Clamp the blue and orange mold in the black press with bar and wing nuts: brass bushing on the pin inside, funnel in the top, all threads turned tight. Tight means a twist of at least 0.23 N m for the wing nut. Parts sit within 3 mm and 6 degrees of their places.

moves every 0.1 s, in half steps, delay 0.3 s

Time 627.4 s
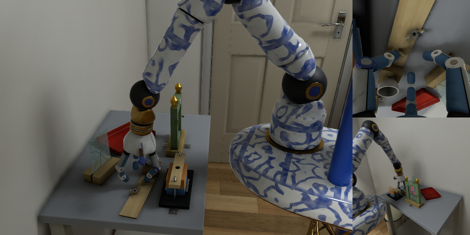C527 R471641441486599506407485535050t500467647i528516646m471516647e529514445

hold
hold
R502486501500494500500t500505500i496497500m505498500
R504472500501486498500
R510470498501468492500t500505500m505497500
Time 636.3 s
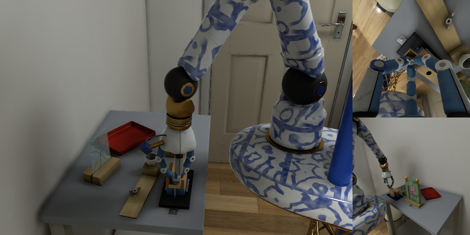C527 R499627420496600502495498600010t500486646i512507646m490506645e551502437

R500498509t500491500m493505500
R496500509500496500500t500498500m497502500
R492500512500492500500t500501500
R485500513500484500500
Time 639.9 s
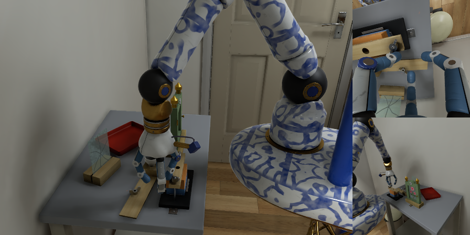C527 R489627415500600500429500430043t500471646i526515647m474515647e537507449

R541500461501450498500t500497501
R520500454501452498500t500498501
R496502459500452500500t500499500
R482500472500456500500t500501500
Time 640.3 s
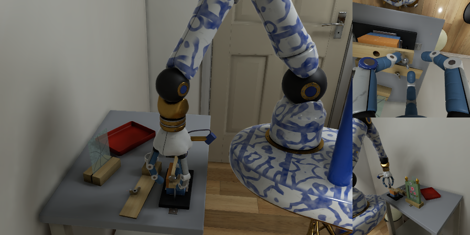C527 R498627416500600500458500409043t500471646i526515647m474515647e542504451

R479500488500466500500
R483500499500478500500t500503499
R490500502t500503499
hold
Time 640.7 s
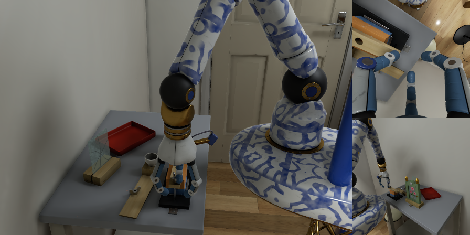C527 R500627408500600500491500400046t500467647i526515647m474515647e539506449

hold
hold
R503496499
R503490499t500502500i498499500m502499500
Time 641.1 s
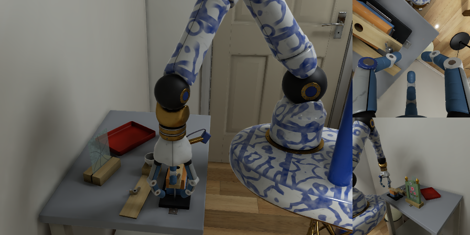C527 R497627408500600501501501400043t500471646i526515647m474515647e537507450

R503476499t500504500i496497500m504498500
R497466501t500504500
R490462509500504500500t500501500i499499500m502499500
R477468518498512499500t500504499i494497498m506496498
R455490532498524499500t500501500i499500500m501499500
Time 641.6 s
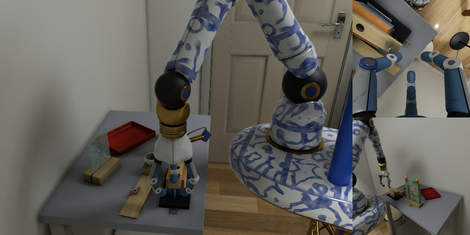C527 R498625408500600500501500400040t500473646i524514647m475514647e539506450

R437516548500532500500t500504499i495497498m504497498
R420540561500542500500t500498501i501501501m499501501
R416552565500546500500t500499501
R423556560501542503500
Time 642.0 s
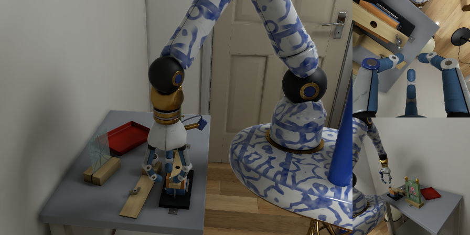C527 R493619411501600500492500400031t500476646i520512646m480512646e541505453

R436554550501534503500
R459546532501522503500
R477536518502512501500
R490520507
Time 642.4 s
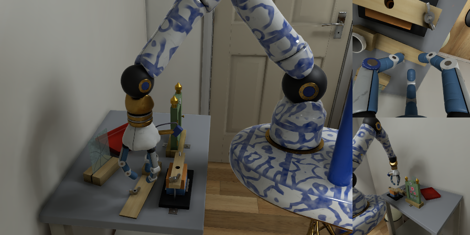C527 R477629424501600500463500407032t500475647i520512646m479512646e529513456

hold
R500498500499500502500
hold
R501500498
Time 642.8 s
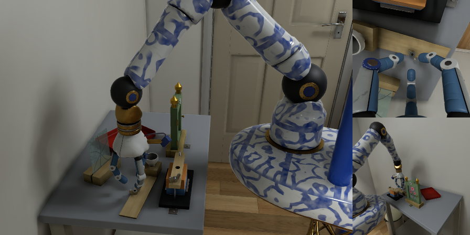C527 R471636428501600500453501412033t500476647i521512647m479512647e523518457

R502510501500502500500
R502520501500506500500
R500528500e486514502
R500530500
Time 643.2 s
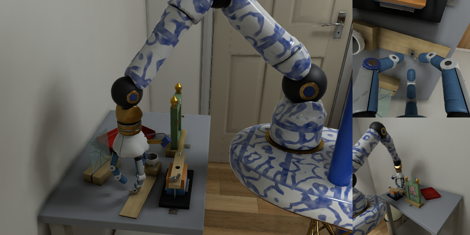C527 R471636428500600500453500412033t500476647i521512647m479512647e524518457

R500528500
R500522500
R501514498
hold
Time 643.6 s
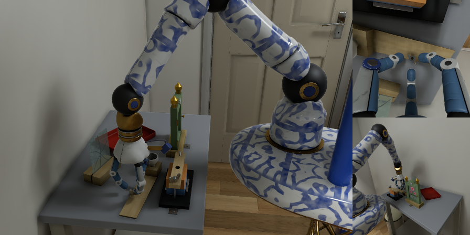C527 R471641428500600500451500413033t500476647i521512647m479512647e521521457

hold
Rt500503500i498498500m502499500
Rt500509500i493496500m507496500
Rt500505500i497498500m504498500
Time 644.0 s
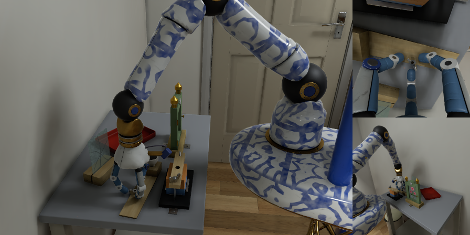C527 R471645428500600500451500413032t500476647i521512647m479512647e519523456

Rt500505498i494497498m506496498
Rt500505498i493496497m506496497
R499502502
hold
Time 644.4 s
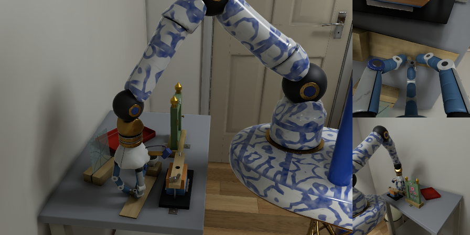C527 R471645428500600500451500413022t500482647i517510647m483510647e519523456

R500502500
Rm503499499
hold
R500502500
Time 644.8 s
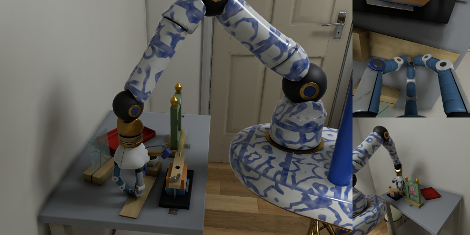C527 R471645428500600500451500413013t500485645i513507645m487507645e519523456

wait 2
R502488501i498499500m502500500
R504470502t500501500
R510450507500492500500m501500500
R520440513500480500500
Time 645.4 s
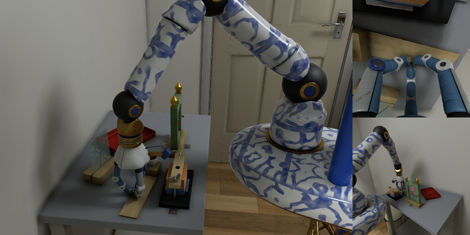C527 R471645428500600500451500413013t500485645i513507645m487507645e519523456

R539440526500460500500
R554446537500444500500
R566452545500434500500i498499499
R571456547501428498500
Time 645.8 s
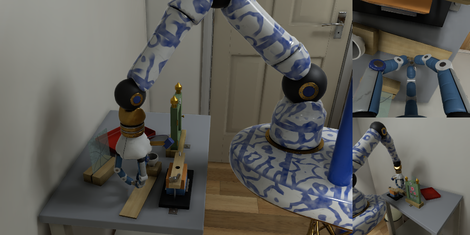C527 R473636430500600500456500410014t500485646i513508646m487507645e525517458

R573462548501426498500
R569470546499430497500
R561482540499438497500
R551492534501448498500
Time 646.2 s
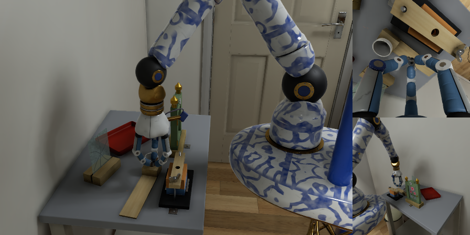C527 R486626438499600500500500400014t500485646i513508646m487507645e539507466

R537502525501462498500
R523506517501476498500
R510506507501488498500
hold
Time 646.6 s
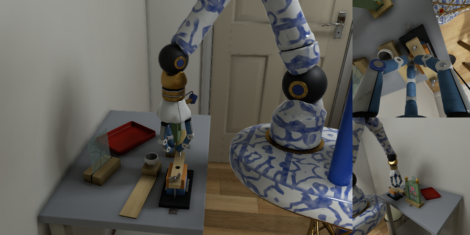C527 R498621446500600499544500410014t500485646i513508646m487507645e551501470

hold
hold
R499500502500500496500t500502499i497498498m503499499
R497502501497500488500i496497498m504498499
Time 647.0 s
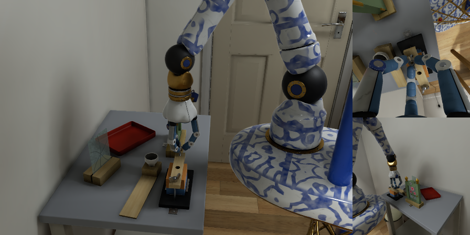C527 R502622448500600500554500416014t500485646i513508646m487507645e553501471

R496506500497502488500t500503499
R498510499
R500510500
R500510500
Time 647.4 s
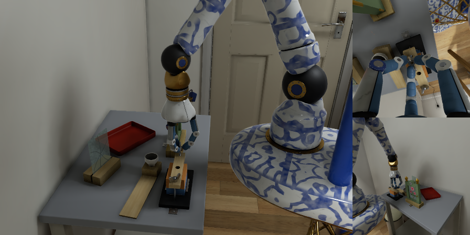C527 R501623448506600498554496416013t500485646i513507646m488507645e551502472

R500512500
R500512500
R500510500
R500506500
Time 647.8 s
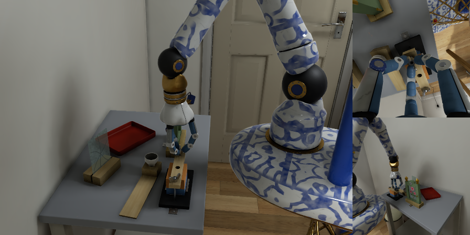C527 R501625448507600498553495415012t500486646i513507646m488507645e548504474

hold
R500502500
hold
Ri495497498m503498498
R500502500500510500500t500505498i492496497m506497497
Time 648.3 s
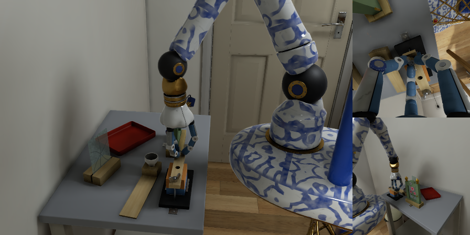C527 R501627449507600498553495415012t500486646i513507646m488506645e546504474

R500502500500524500500i492496496
R500500500500546500500m506497497
R499500502500568500500i492495496
R501502503500590500500
R501502503499606502500
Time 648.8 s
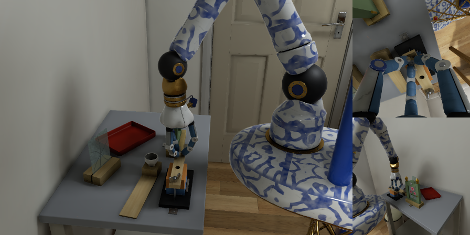C527 R501627448507600498543495410011t500486645i512507646m489506645e547504474

R501500503499616502500
R501500503500618500500
R501502503498618499500
R502502501500616500500
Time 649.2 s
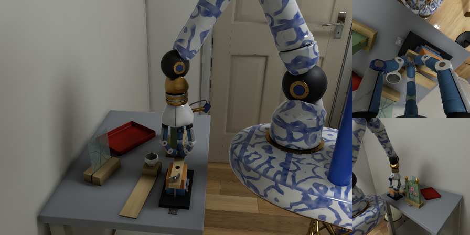C527 R501627449504600494478495403011t500487645i513507646m489506645e548502470

R504500502500606500500
R502500501500594500500t500504498i493496496m504498498
R498500499505580498500t500502499i497498498m502499499
R495498496512564492500t500499500i501500500m500501500
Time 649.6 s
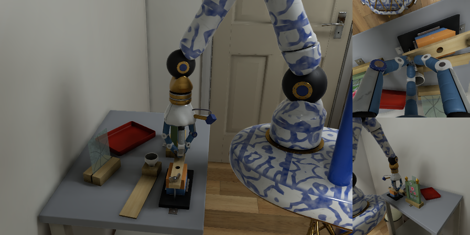C527 R501627449498600493413495451010t500486645i513507646m490506645e551500464

R494496495510538491500t500499500i501501500m499501500
R491494496504516495500t500499500i502501500m498502500
R490496498t500499499i502502500
R490498498t500497499i504503500m496504500
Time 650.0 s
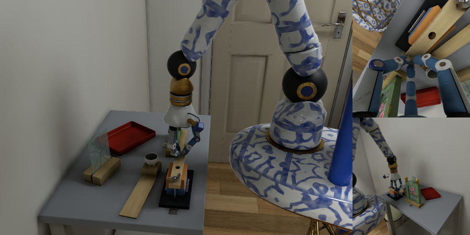C527 R501627449499600499400499501013t500485646i513507646m489505645e552500459

R488498492t500491499i509506501m489509501
R486498487499496502500t500488499i510506501m485513502
R485498480499490502500t500489499m485513501
R485498474500486500500t500492500m494505501
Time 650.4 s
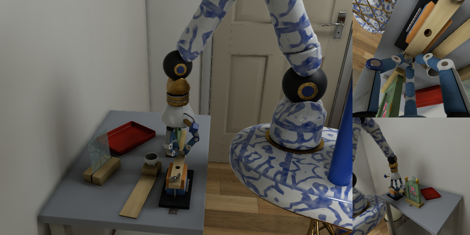C527 R500626449501600500400501505021t500479647i516509646m485505644e550500458

R476500476500484500500t500495500i502501500m500500501
R464500482500482500500t500498500
R462500503500480500500t500501500m502498500
R467500520500478500500t500504500
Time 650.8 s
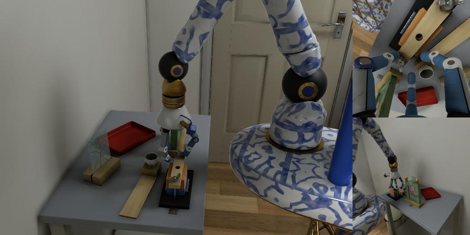C527 R497626445500600500400500498049t500465646i525515647m471517646e549501457

R485500535500478500500t500506500
R504502545500478500500t500506500
R527502534499478502500t500504500
R542500514500478500500t500501501
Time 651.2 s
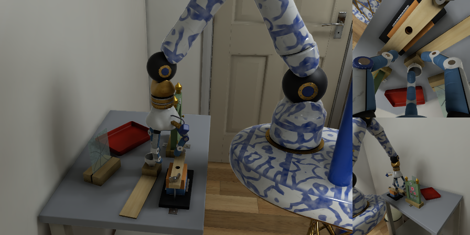C527 R490626446500600500401500483047t500465646i526515647m474515647e544503458

R545500492500478500500
R539500471500480500500
R523500458500480500500t500498501
R505500450500478500500t500497501
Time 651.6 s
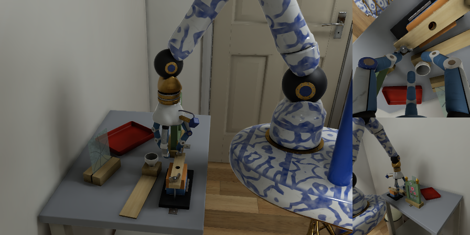C527 R496626451500600500405500468043t500472646i526515647m474515647e547502461

R482500457500478500500t500497501
R467500472500480500500t500499500
R460500495500480500500
R462500516500480500500t500503499
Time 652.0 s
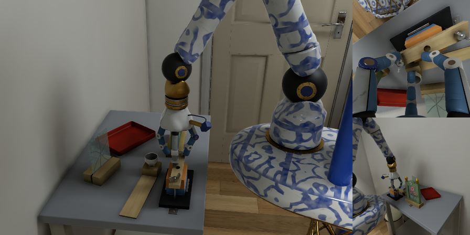C527 R499626442500600500411500454044t500469647i526515647m474515647e549501459

R479500532500480500500
R496500542500478500500t500503499
R521500536500478500500
R539502522500478500500
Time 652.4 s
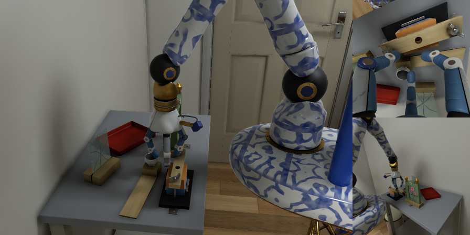C527 R492626442500600500419500442045t500469647i526515647m474515647e544503460

R548502500500478500500
R546500481500478500500t500497501
R532500464500480500500
R514500454500480500500t500496501
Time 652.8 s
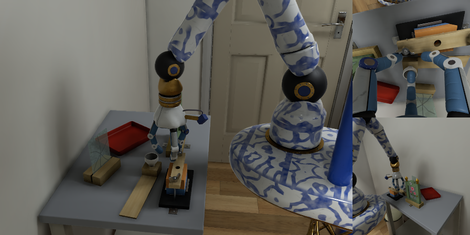C527 R496627448500600500429500429042t500473646i526515647m474515647e547502463

R491500457500480500500
R473500468500480500500
R464500488498480499500t500502499
R463500510498480499500t500504499
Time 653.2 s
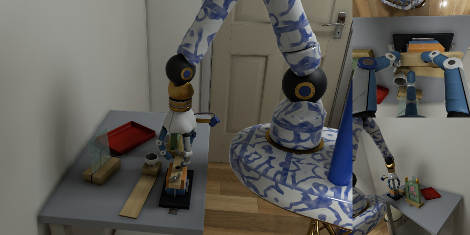C527 R501627441500600500441500419045t500468647i526515647m474515647e550501460

R471500531499478502500t500504499
R488500541500478500500
R515500540500478500500
R534500531500478500500
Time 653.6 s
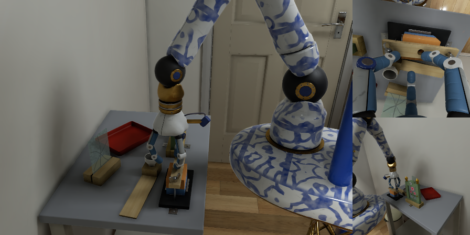C527 R495627439500600500453500412044t500470646i526515647m474515647e545503461

R548500510500478500500
R549500489500480500500t500497501
R539500471500480500500
R524500460500480500500
